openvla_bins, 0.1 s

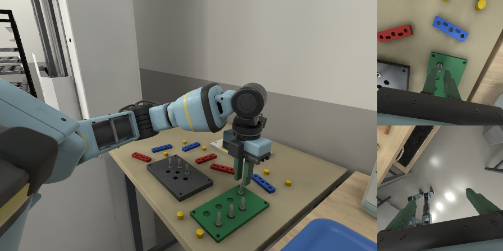R 103 219 -317, 2 93 36, 1 36 -93, 110. L 140 137 548, 1 93 36, 59 28 -76, 17. Base. Camera 388, -2 -93 -36

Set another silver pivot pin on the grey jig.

128 128 128 128 128 128 255 128 131 129 128 128 128 40 128 128 128
